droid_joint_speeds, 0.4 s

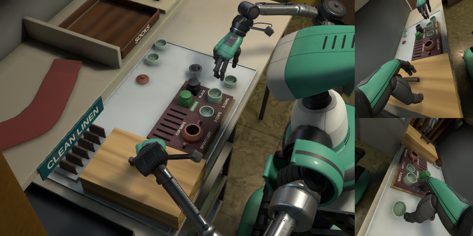R joints -18 91 53 128 120 -69 -31, 421 -223 892, 1 2 -100, 35 94 2, 68, tips 15 5 124, 24 88 125, 7 89 125, -10 41 65, -22 40 58. L joints 139 85 -96 110 123 -81 -34, 466 292 957, 0 0 -100, -43 90 0, 62, tips 15 -8 124, 24 -85 126, 6 -85 125, -10 -40 66, -21 -40 59. Torso joints 103. Base. Camera 202 840 1866, 24 -61 -76, -93 -36 0

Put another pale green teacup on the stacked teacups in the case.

[-0.02, -0.24, -0.05, 0.09, -0.13, -0.09, -0.08, 0.29, 0.000, 0.000, 0.000, 0.000, 0.000, 0.000, 0.000, 0.000, 0.000, 0.000, 0.000, 0.004, 0.001, -0.004, 0.006, 0.00, 0.00, 0.00, 0.00, 0.00, 0.00, 0.00, 0.36, 0.000, 0.000, 0.000, 0.000, 0.000, 0.000, 0.000, 0.000, 0.000, 0.000, 0.000, 0.000, 0.000, 0.000, 0.000, 0.000, 0.000, 0.000, 0.000]
